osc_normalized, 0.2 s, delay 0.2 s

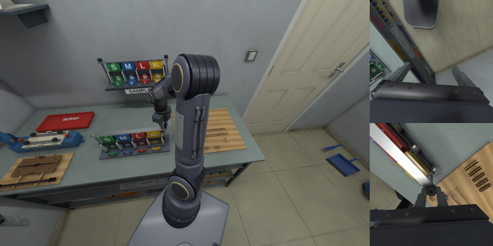R 326 -434 176, 0 1 -100, -5 -100 -1, 24. L 410 175 302, 0 0 -100, 0 100 0, 110. Base. Head -63 49. Camera 8 -70 737, 29 -59 -75, -89 -45 0

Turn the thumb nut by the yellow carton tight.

[0.003, 0.001, 0.000, -0.006, 0.003, -0.010, 0.29, -0.002, 0.000, 0.001, 0.000, 0.000, 0.000, -1.00, 0.000, 0.000, 0.000, 0.000, 0.000]
